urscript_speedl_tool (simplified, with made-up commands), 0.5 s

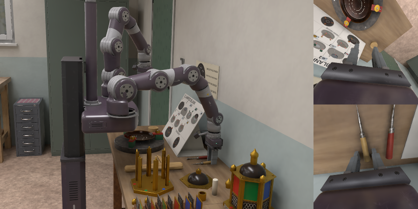R 297 630 1575, 0 100 0, -24 0 97, 36. L -54 326 1950, 7 100 7, -65 -1 76, 40. Base. Camera 1470, 1 22 98, 100 -3 0

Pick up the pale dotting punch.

right: speedl(in_tool([0.000, 0.001, 0.007, 0.02, 0.00, 0.00]), a=5)
right: rq_move(254)
left: speedl(in_tool([0.000, 0.000, 0.000, 0.00, 0.00, 0.00]), a=5)
left: rq_move(146)
set_base([0.000, 0.000, 0.000])
